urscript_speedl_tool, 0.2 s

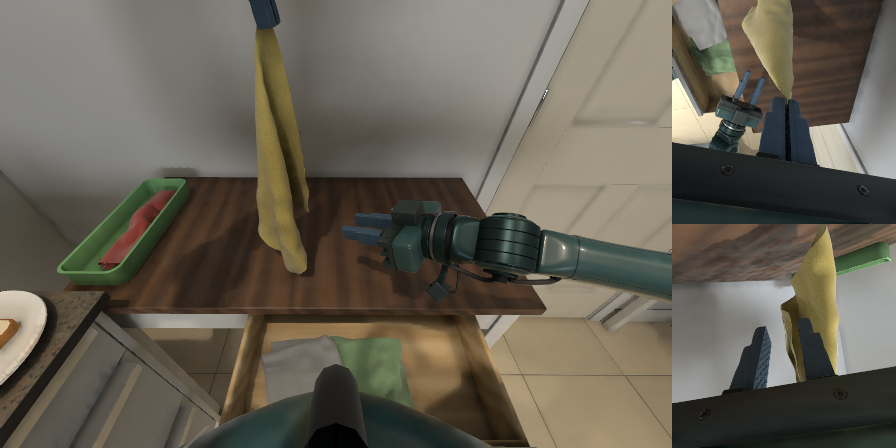R 34 294 322, -78 34 53, -56 0 -83, 27. L -78 23 376, 18 98 9, 28 -14 95, 2. Base. Head 0 42. Camera 1280, 0 67 74, 100 0 0

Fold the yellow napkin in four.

speedl(in_tool([-0.019, 0.005, 0.057, 0.16, -0.05, 0.05]), a=5) # right
rq_move(192) # right
speedl(in_tool([-0.004, -0.001, -0.007, -0.01, -0.01, -0.59]), a=5) # left
rq_move(248) # left
set_base([0.000, 0.000, 0.00])
set_head([0.00, 0.00])
